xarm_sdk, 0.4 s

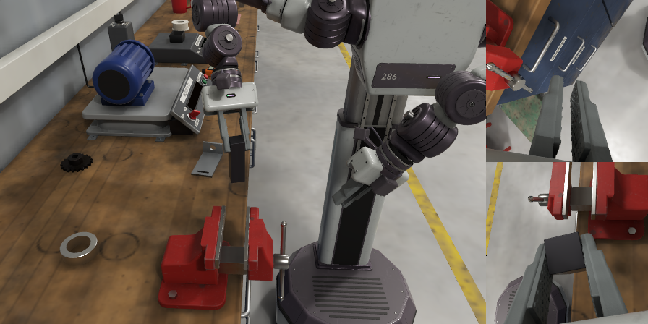R 359 -410 1069, 64 18 -75, 26 -96 -1, 30. L 409 -203 984, -11 -54 -83, -31 81 -49, 11. Camera 1027 -371 1499, -83 -3 -56, -4 100 0
right.set_servo_cartesian([358.5, -410.2, 1069.3, -179.5, -41.3, 15.0])
right.set_gripper_position(242)
left.set_servo_cartesian([409.0, -203.1, 983.6, -149.6, -14.9, -167.6])
left.set_gripper_position(87)

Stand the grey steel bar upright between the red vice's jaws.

right.set_servo_cartesian([466.1, -411.9, 1083.6, -179.6, -41.7, 2.8])
right.set_gripper_position(162)
left.set_servo_cartesian([402.6, -248.7, 966.4, -134.7, -23.0, -163.0])
left.set_gripper_position(1)
